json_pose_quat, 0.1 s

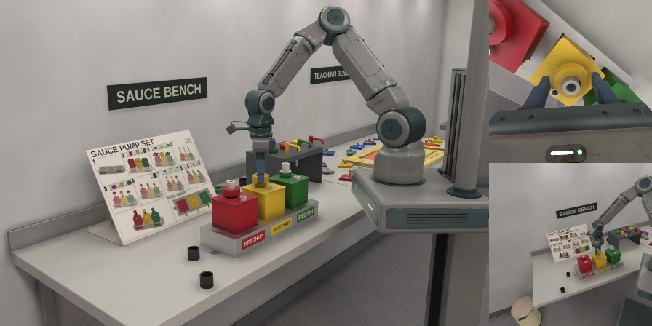R 479 10 174, 0 0 -100, 2 -100 0, 64. Base. Camera 508 1374 564, 1 -97 -25, -100 -1 -1
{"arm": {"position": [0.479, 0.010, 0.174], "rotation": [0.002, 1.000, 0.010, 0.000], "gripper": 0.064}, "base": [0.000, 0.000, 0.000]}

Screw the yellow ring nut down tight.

{"arm": {"position": [0.479, 0.011, 0.174], "rotation": [0.002, 1.000, 0.008, 0.000], "gripper": 0.046}}
